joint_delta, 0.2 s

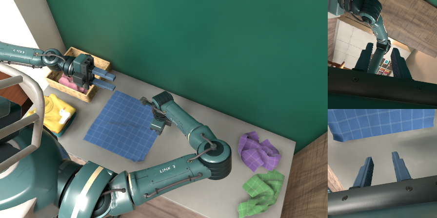R joints 101 52 -122 109 -91 66 -36, 424 -247 910, -1 0 -100, 100 2 -1, 37. L joints 86 41 -89 118 -17 12 25, 388 -78 1183, 2 -100 -5, 21 -4 98, 36. Torso joints 437. Base. Camera -14 -397 1911, 46 15 -88, 39 -92 5

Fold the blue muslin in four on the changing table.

L523494474487571350486500 B500500500
